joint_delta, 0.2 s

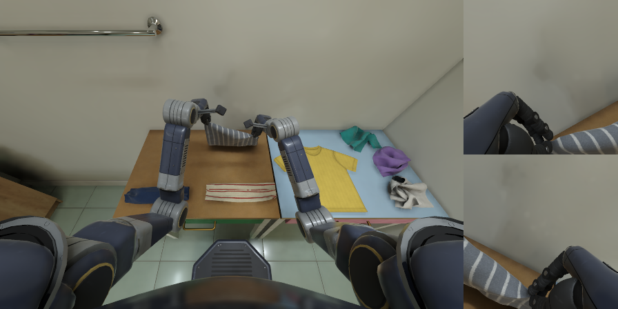R joints 14 29 -30 95 9 -71 25, 589 -104 936, 18 21 -96, 98 -3 18, 0, tips 15 35 125, 24 45 124, 7 48 125, -10 43 56, -22 42 51. L joints -8 34 -5 101 -5 -83 16, 588 102 1014, 26 -10 -96, -97 -3 -26, 0, tips 15 -34 124, 24 -47 125, 6 -47 124, -10 -43 56, -22 -42 51. Torso joints 597. Base. Head 0 54. Camera 107 0 1448, 58 0 -82, 0 -100 0

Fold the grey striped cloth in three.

R506469496529490483497501t501513496i498497499m499495497r500500500l500500500 L499476500529505475498500t501492498i498504498m500502499r499500500l500500500 B500500500 E499500
